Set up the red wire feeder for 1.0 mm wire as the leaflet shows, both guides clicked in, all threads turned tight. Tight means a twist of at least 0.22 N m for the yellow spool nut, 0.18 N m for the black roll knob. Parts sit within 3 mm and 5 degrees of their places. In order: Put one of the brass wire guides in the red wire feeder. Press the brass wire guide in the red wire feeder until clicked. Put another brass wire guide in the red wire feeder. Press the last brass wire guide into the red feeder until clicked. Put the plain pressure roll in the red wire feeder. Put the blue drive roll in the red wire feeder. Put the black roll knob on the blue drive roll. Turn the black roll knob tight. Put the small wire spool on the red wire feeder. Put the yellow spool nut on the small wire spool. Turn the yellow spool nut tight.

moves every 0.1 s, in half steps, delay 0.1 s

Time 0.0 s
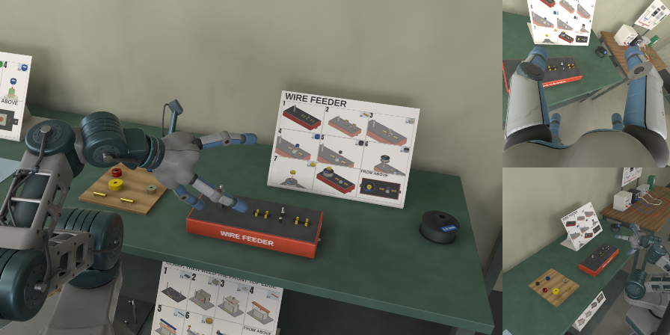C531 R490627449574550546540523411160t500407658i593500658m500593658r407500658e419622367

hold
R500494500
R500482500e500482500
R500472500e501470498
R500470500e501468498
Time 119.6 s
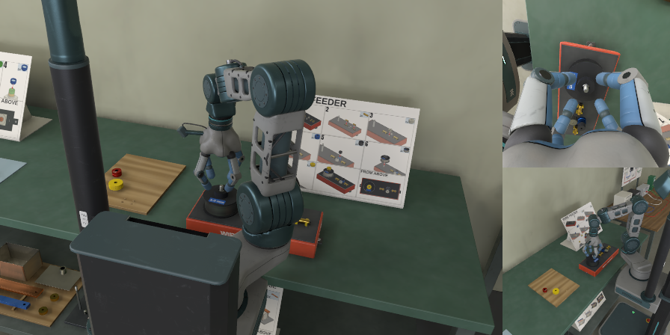C531 R484668512500600500572500569056t500462657i537500658m500537658r463500657e516580451

R443482525500460500500
R440490526500460500500
R440498526500460500500
R440504526500462500500
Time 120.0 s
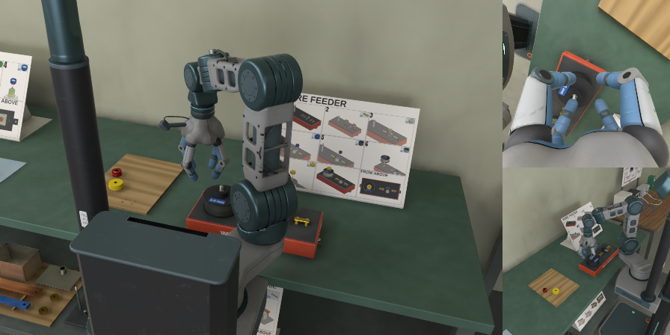C531 R472666517500600500549500587056t500462657i537500658m500537658r463500657e509580459

R440508526500462500500
R440510526500460500500
R441512524502460501500e465512540
R441514524502460501500
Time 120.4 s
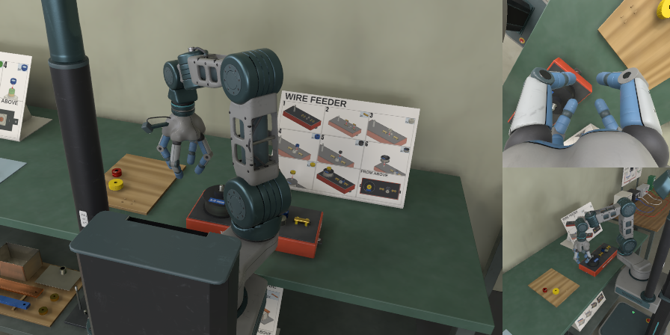C531 R459668523501600500522500598056t500462657i537500658m500537658r463500657e501582468

R442516522501460503500
R439518525499460502500
R441518524500462500500
R443518525502462501500
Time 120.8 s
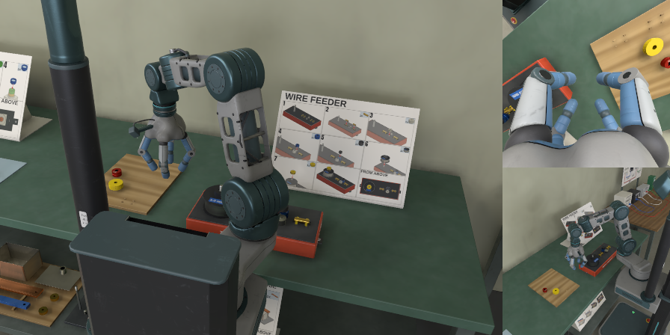C531 R446671528500600499493501600056t500462657i537500658m500537658r463500657e492585476

R443520525502460501500
R443522525502460501500
R443522525500460500500
R444520523500460500500
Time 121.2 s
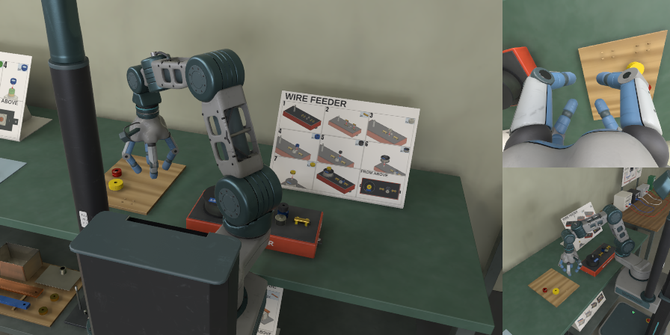C531 R434676533500600500464501593056t500462657i537500658m500537658r463500657e481588484

R444522523502460501500
R444522523502462501500
R443522525502462501500
R443524525502460501500
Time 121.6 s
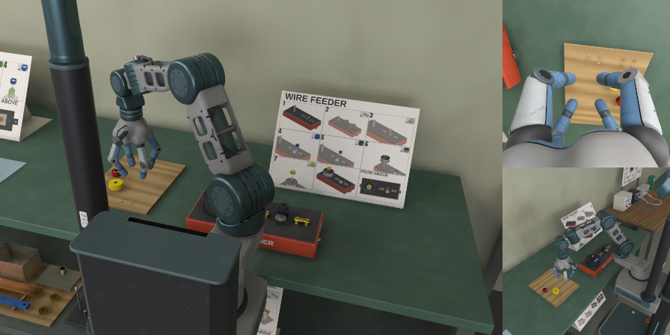C531 R424680538501600500442501581056t500462657i537500658m500537658r463500657e474592489

R444526523499460502500
R444524521499462502500
R448522523502464501500
R459518518502470501500
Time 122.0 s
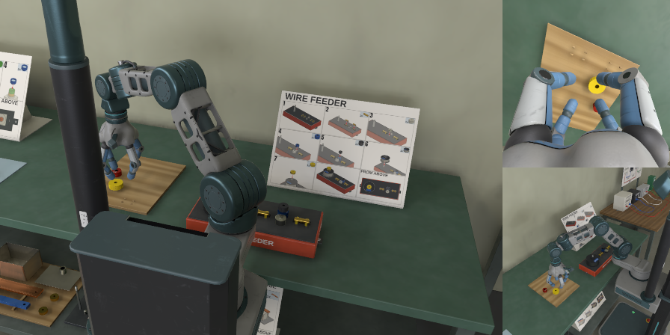C531 R411685543500600499419500558056t500462657i537500658m500537658r463500657e461600496

R472512513502480501500
R484506507502490501500
R493502502502496501500
hold
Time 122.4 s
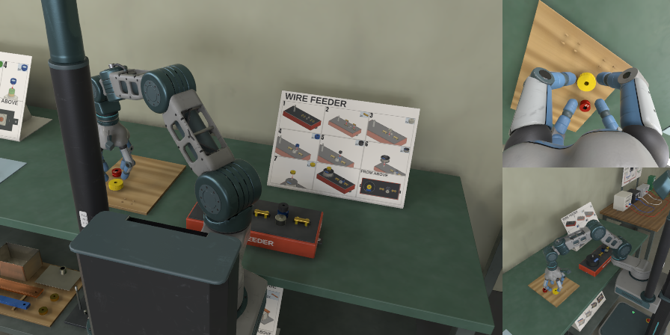C531 R406687545500600500413500550056t500462657i537500658m500537658r463500657e457602498

R500500500500500500500
hold
hold
R500516500
R499534502
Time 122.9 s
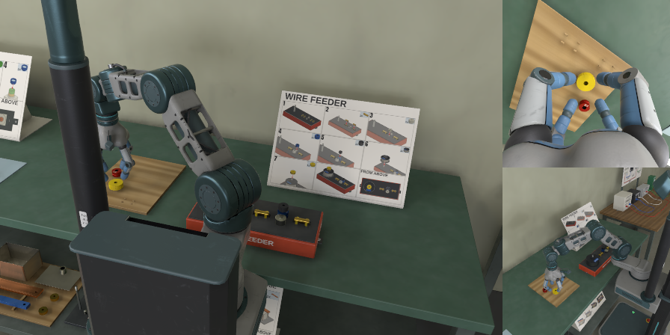C531 R406688545500600500413500550056t500462657i537500658m500537658r463500657e457602498

R501542503
R502540501
R501530498
R500520500
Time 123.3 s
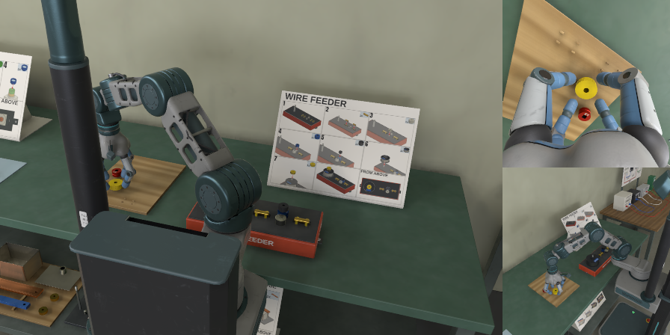C531 R406697545500600500413500550056t500462657i537500658m500537658r463500657e455605499

R499510502
hold
hold
Rt500506500i493500500m500494500r506500500
Rt500512500i487500500m500488500r512500500
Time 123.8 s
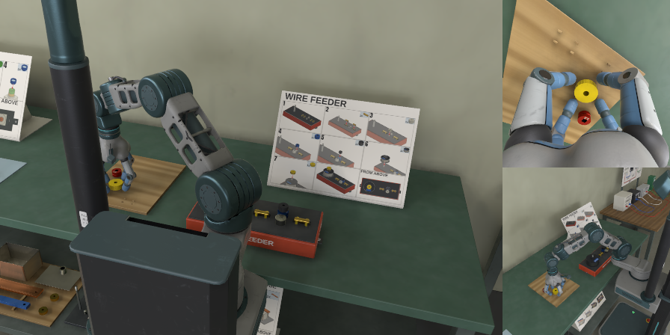C531 R406698546500600500413500550056t500462657i537500658m500537658r463500657e455606500

R501500498t500512500m500488500r512500500
Rt500503499i494500498m500494498r505500498
Rt500506497i489500495m500489495r511500495
R500500500t500511495i483500492m500482492r517500492
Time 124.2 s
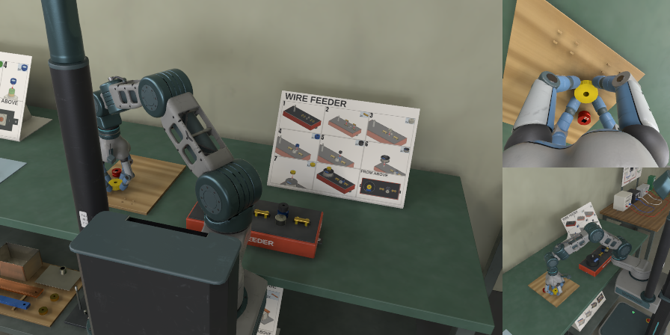C531 R406698545500600500413500550037t500472658i528500658m500528658r472500658e455606500

Ri483500492m500482492r518500492
Rm500483493r517500493
Rt500510496
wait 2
R500476500
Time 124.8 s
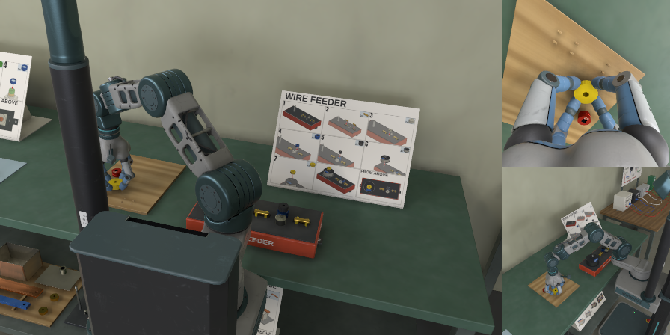C531 R406698545500600500413500550034t500473656i526500657m500527657r473500656e455606500

R503452499500498500500e514490492
R510442495500486500500
R520444493500472500500
R528448489500464500500
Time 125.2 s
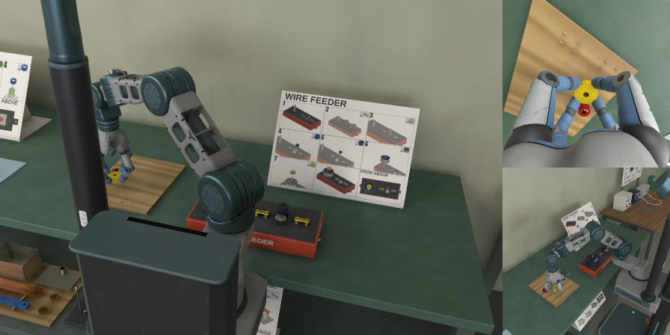C531 R408689545500600500410500544034t500473656i526500657m500527657r473500656e459602497

R534450485500464500500
R541454482500464500500
R547458479498462499500
R549462478498462499500
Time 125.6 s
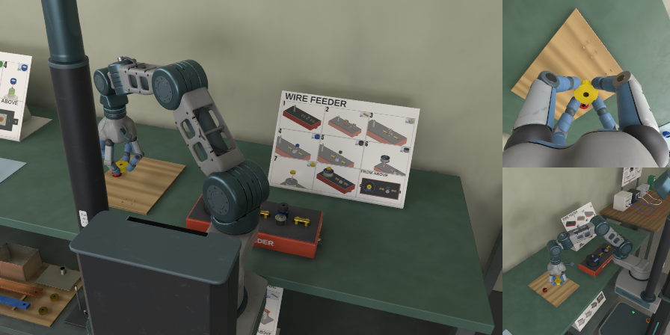C531 R415679542500600501402499518034t500473656i526500657m500527657r473500656e468596492

R551466479498462499500
R554468478500464500500
R554472476500464500500
R554474476501462498500
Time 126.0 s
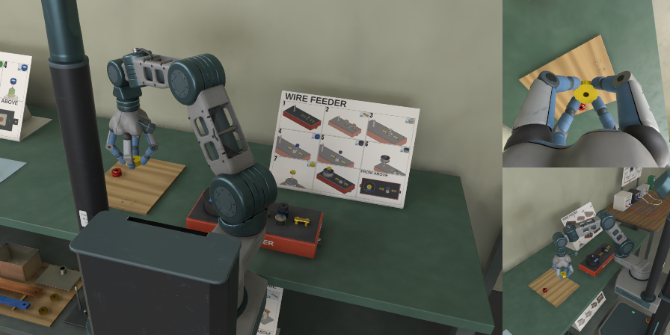C531 R426671537499600500400499491034t500473656i526500657m500527657r473500656e478590486

R556476477499462497500
R556478477498464499500
R557480475498464499500
R559482476500462500500
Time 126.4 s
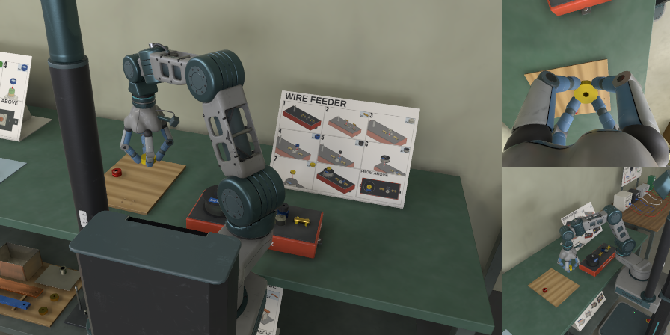C531 R438667532499600500407500464034t500473656i526500657m500527657r473500656e488586479

R557484475500462500500
R559486476500464500500
R559486476499464497500
R559488476499462497500
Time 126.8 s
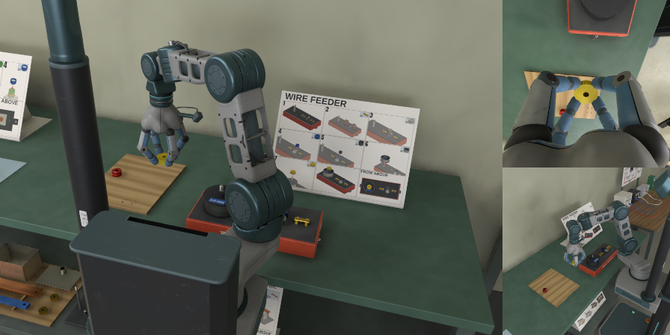C531 R450664527499600501420500440034t500473656i526500657m500527657r473500656e498583472

R557488475500462500500
R560490474500464500500
R560492474498464499500
R560494474498462499500
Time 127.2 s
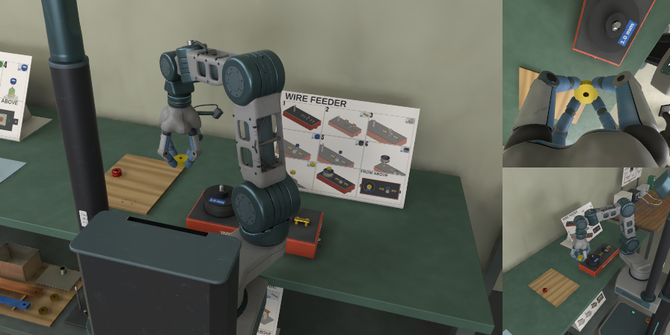C531 R463661521500600501439500420034t500473656i526500657m500527657r473500656e507581464

R560496474500462500500
R561498475500462500500
R559498476499464497500
R557502475499464497500
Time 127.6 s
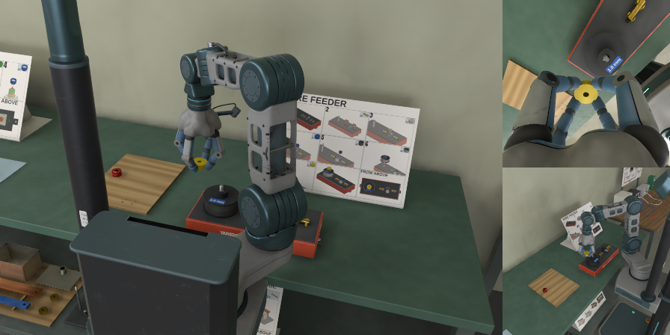C531 R476661516499600500464500407034t500473656i526500657m500527657r473500656e514580455

R554504476500466500500
R543506482500474500500
R530504488500482500500
R515504495498490499500
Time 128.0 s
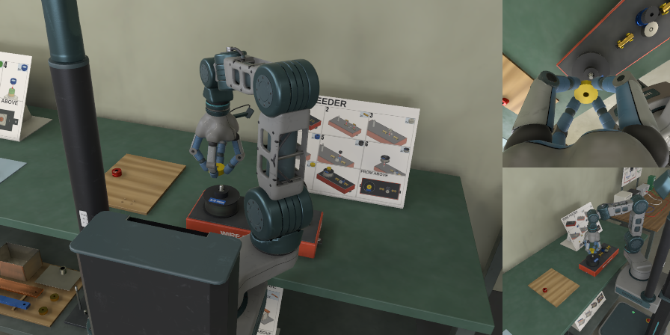C531 R486662511500600500485500401034t500473656i526500657m500527657r473500656e519580449

R506502496
hold
R500500500
hold
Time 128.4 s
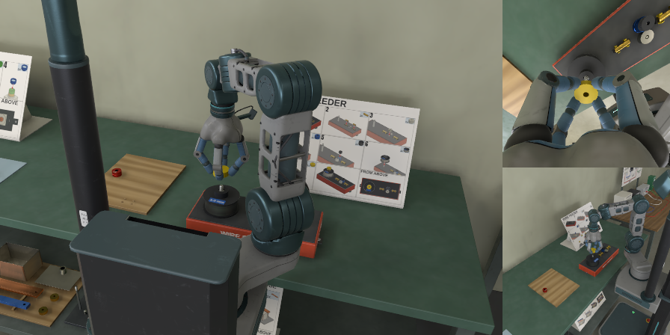C531 R487662511500600500488500401034t500473656i526500657m500527657r473500656e519580448

R502500501500498500500
hold
hold
hold
R500520500
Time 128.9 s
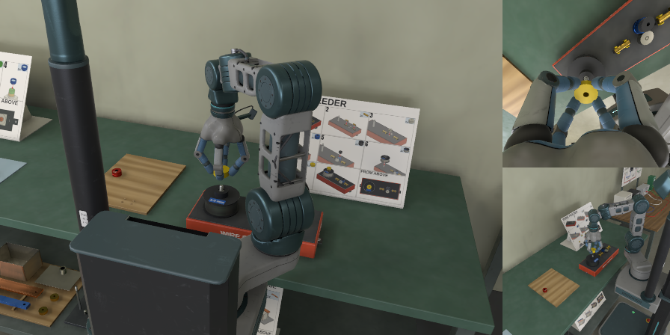C531 R487662511500600500489500401034t500473656i526500657m500527657r473500656e519580448

R502540501
R502542501
R502532501i484499493r517499493
R500526500
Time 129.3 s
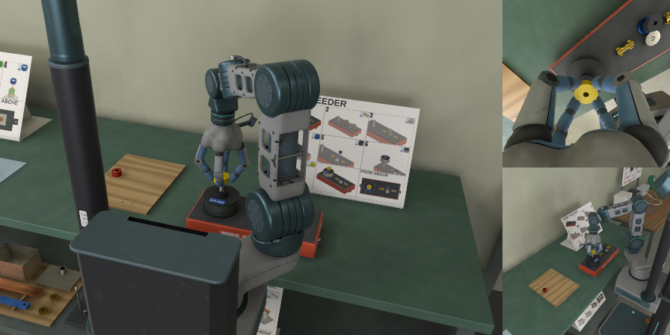C531 R487669511500600499489499401034t500473656i526500657m500527657r473500656e518580451

R500520500
R500512500
hold
R502502501
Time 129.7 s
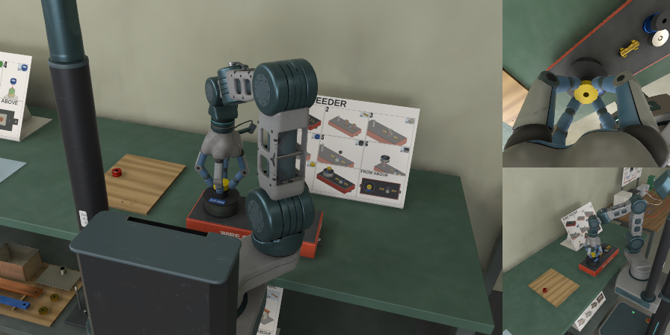C531 R487672511500600500489500401034t500474656i526500657m500527657r473500657e518580451

hold
R502502501500508500500
R502502501501546498500
R502502501501586498500
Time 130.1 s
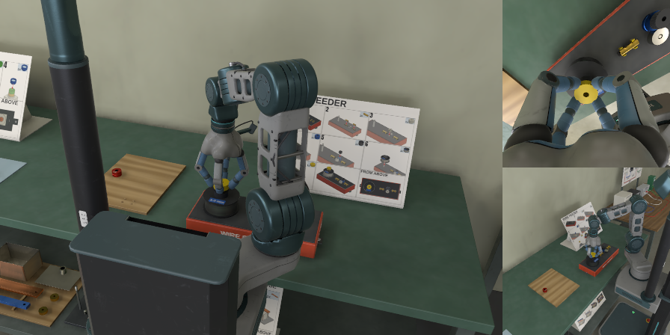C531 R487672511500600500476500403034t500474656i526500657m500527657r473500657e518580451

R502502501500608500500
R502502501500612500500i484499493m499483492r517499493
R502502501500614500500i484499493m499483492r517499493
R502502501500614500500i484499493m499483492r517499493
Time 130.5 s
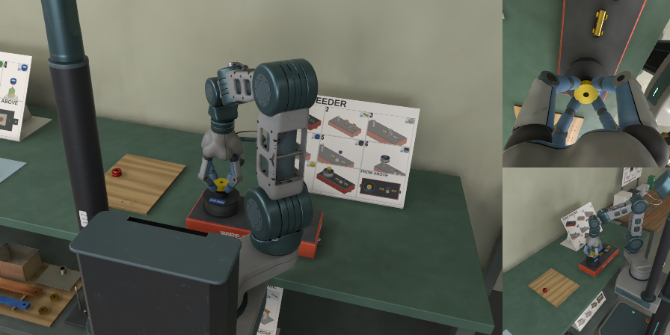C531 R487673511500600500414500448034t500474656i526500657m500527657r473500657e517580451

R502502501500612500500i484499493m499483492r517499493
R501502503500612500500i484499493m499483492r517499493
R501502503500614500500i484499493m499483492r517499493
R502502501500614500500i484499493r517499493
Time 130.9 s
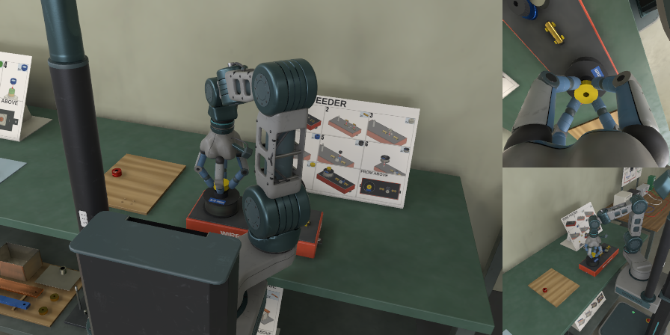C531 R487673511500600501404500527034t500473656i526500657m500527657r473500657e517580451

R502502501500612500500i484499493r517499493e503504503
R502502501499612502500i484499494r517499493
R504502501499612502500i484499494m499483493r517499493
R501502503497612501500i484499493r517499492
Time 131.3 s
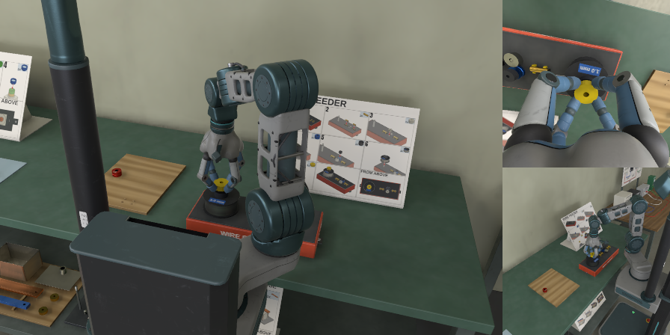C531 R487673511500600500453500588034t500473656i526500657m500526657r473500657e518581451

R502502501500614500500i484499493r516499493
R502502501500614500500i484499493r517499493
R502502501500612500500i484499493r516499493
R502502501500612500500i484499493r517499493
